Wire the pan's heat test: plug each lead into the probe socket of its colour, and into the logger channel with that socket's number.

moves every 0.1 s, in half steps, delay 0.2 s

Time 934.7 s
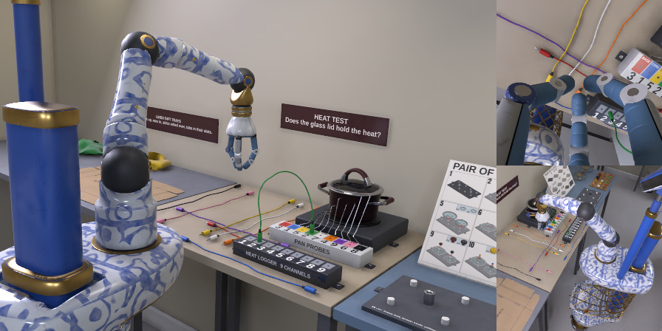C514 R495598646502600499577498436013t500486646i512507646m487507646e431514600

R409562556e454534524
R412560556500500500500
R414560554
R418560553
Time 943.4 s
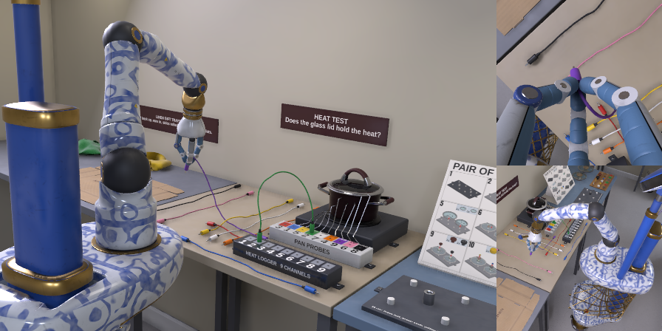C514 R456595669498598520597507478003t500490647i507505648m491504647e422507589

R509416492491464470500
R512420486494464479500
R516422485499464484500
R519426482503464489500
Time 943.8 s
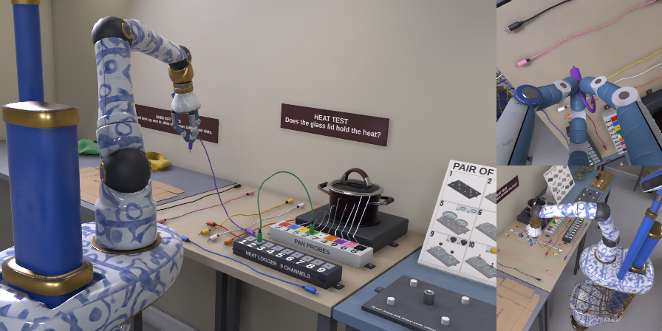C514 R457579668515598515599485500003t500490647i507505648m491503647e419505585

R520430481504466493500
R522434479504470493500
R523440481503472492500
R525444479502476493500
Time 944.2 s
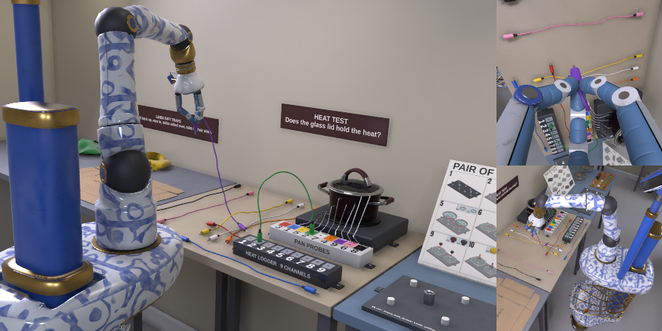C514 R462562664518596522593477527003t500490647i507505648m491503647e425499572

R526446478502478493500
R526448478502478493500
R526448475502480493500
R528452477500482492500
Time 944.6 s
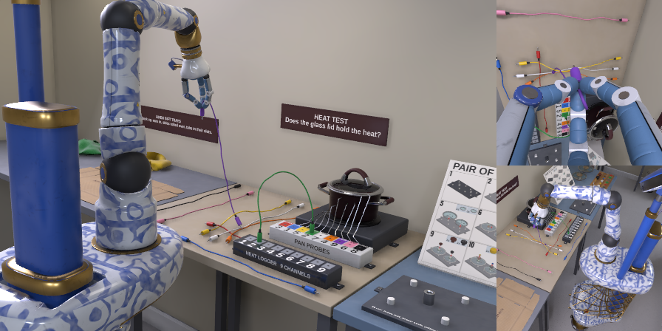C514 R467551660518595527587472540003t500490647i507505648m491503647e429497567

R526454478500484494500
R526456478500486494500
R526458478500488494500
R526460478500490494500
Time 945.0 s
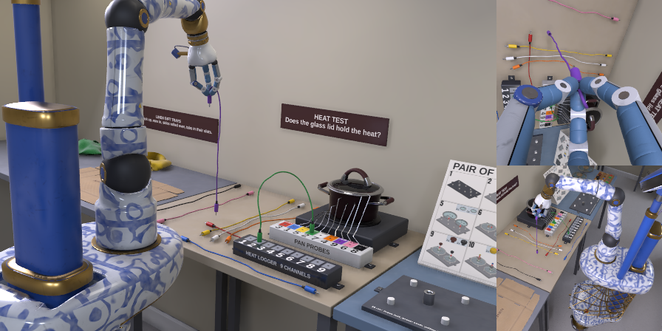C514 R473541655519593530580467551003t500490647i507505648m491503647e434495561

R523466481499490496500
R520472484499492496500
R513480488500494497500
R507486493
